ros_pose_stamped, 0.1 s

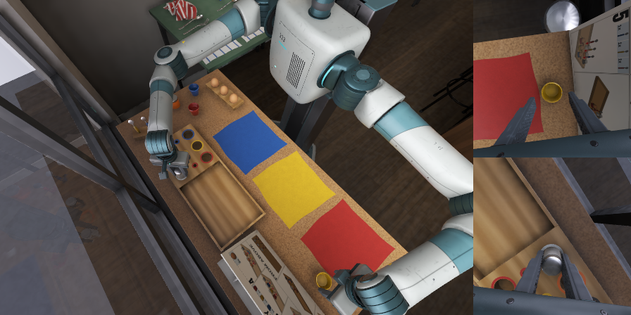R 665 60 49, 0 0 -100, 80 -60 0, 35. L 415 673 108, 0 0 -100, 99 14 0, 66. Base. Camera 629 463 892, -22 -37 -91, -86 52 -1
right_pose: {position: {x: 0.6653, y: 0.0605, z: 0.0488}, orientation: {x: -0.894, y: -0.448, z: 0.000, w: 0.001}}
right_gripper: {position: 0.0351}
left_pose: {position: {x: 0.4149, y: 0.6725, z: 0.1076}, orientation: {x: 0.655, y: 0.756, z: -0.001, w: 0.002}}
left_gripper: {position: 0.0663}
base: {forward: 0.0000, left: 0.0000, turn_left: 0.000}

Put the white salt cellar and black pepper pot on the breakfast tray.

right_pose: {position: {x: 0.6645, y: 0.0606, z: 0.0487}, orientation: {x: -0.894, y: -0.448, z: 0.000, w: 0.001}}
right_gripper: {position: 0.0561}
left_pose: {position: {x: 0.4149, y: 0.6724, z: 0.1077}, orientation: {x: 0.655, y: 0.756, z: 0.000, w: 0.002}}
base: {forward: 0.0001, left: -0.0001, turn_left: 0.000}
